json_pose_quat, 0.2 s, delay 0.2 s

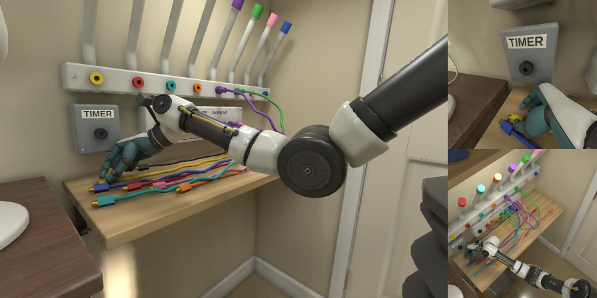R 707 -221 805, 21 65 -73, 96 -29 3, 12, tips 15 28 125, 15 66 126, 7 44 74, -10 40 66, -21 39 59. Base. Camera 258 113 979, 40 -90 -20, -91 -41 3
{"arm": {"position": [0.707, -0.221, 0.805], "rotation": [0.210, -0.743, -0.560, -0.301], "gripper": 0.012, "thumb": [0.015, 0.028, 0.125], "index": [0.015, 0.066, 0.126], "middle": [0.007, 0.044, 0.074], "ring": [-0.010, 0.040, 0.066], "little": [-0.021, 0.039, 0.059]}, "base": [0.000, 0.000, 0.000]}

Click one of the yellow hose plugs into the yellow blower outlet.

{"arm": {"position": [0.717, -0.224, 0.806], "rotation": [0.209, -0.743, -0.559, -0.301], "thumb": [0.015, 0.028, 0.124], "middle": [0.006, 0.044, 0.074], "little": [-0.021, 0.039, 0.060]}}
